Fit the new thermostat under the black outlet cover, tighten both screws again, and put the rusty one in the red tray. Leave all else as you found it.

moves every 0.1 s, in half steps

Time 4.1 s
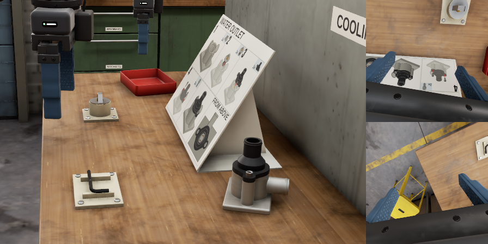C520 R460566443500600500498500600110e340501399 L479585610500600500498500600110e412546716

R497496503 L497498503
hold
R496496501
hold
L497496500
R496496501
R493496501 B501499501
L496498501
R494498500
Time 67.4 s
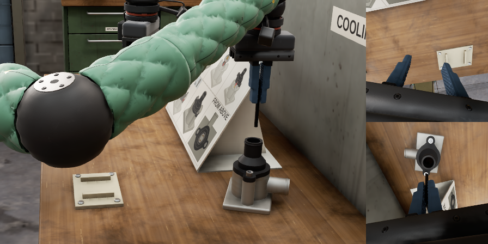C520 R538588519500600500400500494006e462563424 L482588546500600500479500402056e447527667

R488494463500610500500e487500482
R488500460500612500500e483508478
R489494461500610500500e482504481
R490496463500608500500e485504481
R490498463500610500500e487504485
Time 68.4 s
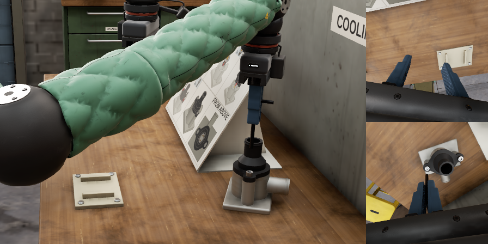C520 R535593503500600500537500593006e451564412 L481588546500600500479500402056e447526667

R499534501501608499500
R497536503500606500500e504514502
R496530501500594500500e504510504
R496524501500578500500e504510504
R497514500500546500500
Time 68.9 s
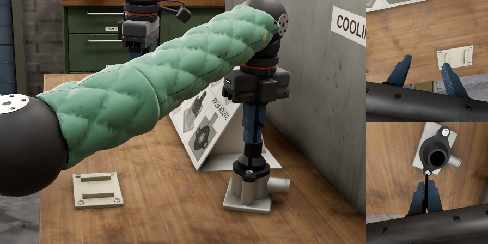C520 R535602503500600500594500535006e450566411 L481588546500600500479500402056e447526667

R499502501
hold
hold
R499500501
R499508501
R497512503
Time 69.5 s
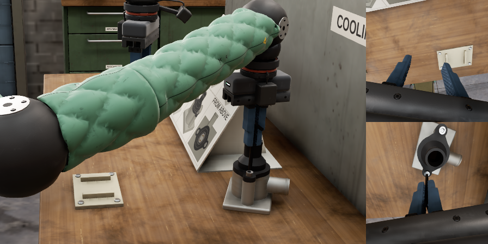C520 R535604503500600500594500533006e450567411 L481588546500600500479500402056e447526667

R497512503
hold
R499500501500502500500
hold
hold
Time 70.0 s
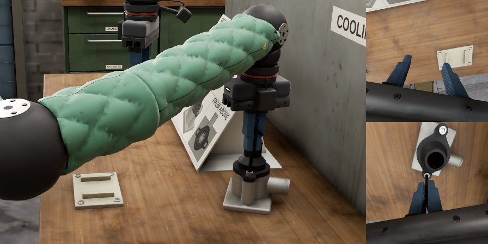C520 R535605503500600500595500532006e450568411 L481588546500600500479500402056e447526667

R499498501499476499500
R499498501499450499500
R499498501501420499500
R499498501500396500500e507502507
R499498501500388500500
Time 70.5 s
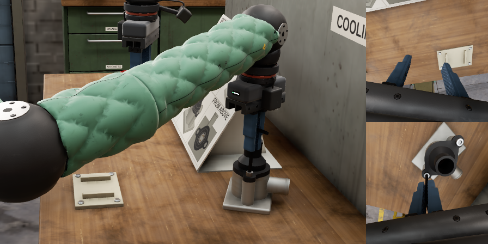C520 R535605503500600500565500576006e450568411 L481588546500600500479500402056e447526667

R497498503499384499500
R496498501499384499500e507504505
R499498501500384500500
R499498501500384500500
R499498501500384500500e507504507
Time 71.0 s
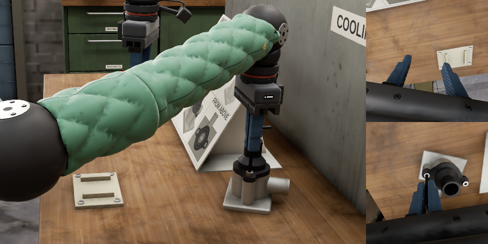C520 R535605503500600500467500594006e450568411 L481588546500600500479500402056e447526667

R496498501499384499500
R496498501499386499500
R497498503499386499500e507502507 Le505512493
R499498501499386501500
R499498501499386501500
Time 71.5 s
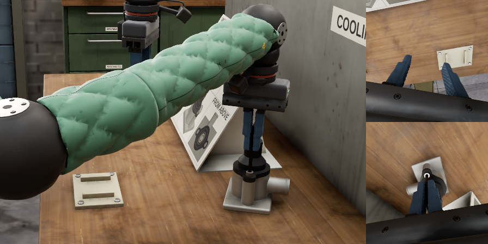C520 R535605503500600500402500519006e450568411 L481588546500600500479500402056e447526667

R497498500500384500500e505502506
R497498500500386497500
R497498500499386499500
R497498500499384499500
R499498501500384500500e507504507 Le503510492
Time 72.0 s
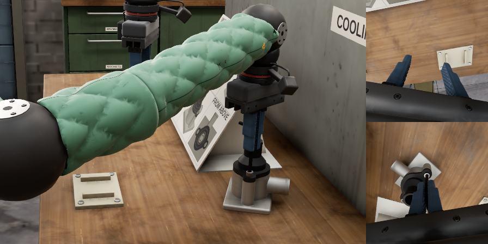C520 R535605503500600500435500424006e450568411 L481588546500600500479500402056e447525667

R499498501500386500500
R499498501499384499500
R499498501499384499500e507500507
R499498501499388499500 Le507516496
R499498501499412499500
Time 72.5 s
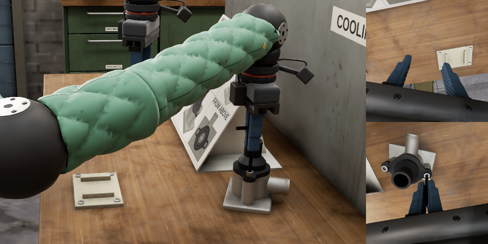C520 R535605503500600500531500405006e450567411 L481588546500600500479500402056e447525667

R499496501500436500500
R499490501500466500500
R499482501501494499500e505494506 Le506510492
R497478503500544497500e507490505
R497482503500586497500
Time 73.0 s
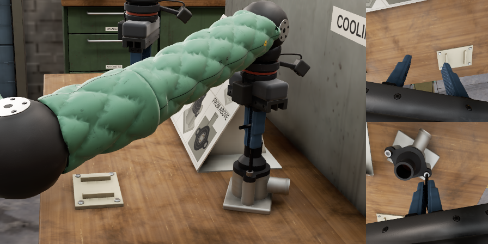C520 R535603503500600500548500412006e450567411 L481588546500600500479500402056e447526667

R497488503499606499500
R497492500500610500500
R497494500500612500500e507504507
R497494500500610500500
R497494503500612500500e508498506
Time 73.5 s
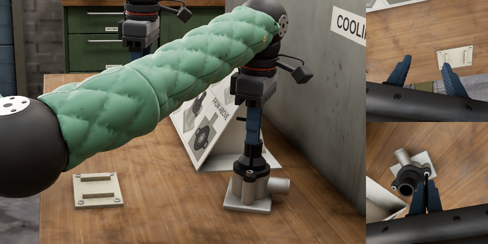C520 R535602503500600500453500412006e450567411 L482588546500600500479500402056e447525667

R497498503500612500500
R497494503500610500500
R497494503500608500500e508500506
R499496501500610500500
R499496501500610500500
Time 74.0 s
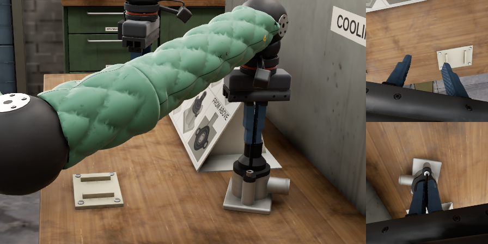C520 R535602503500600500400500493006e450566411 L481588546500600500479500402056e447526667

R496498501500612500500
R496496501500610500500e507500505
R499496501500610500500
R499494501500612500500
R497496503500610500500
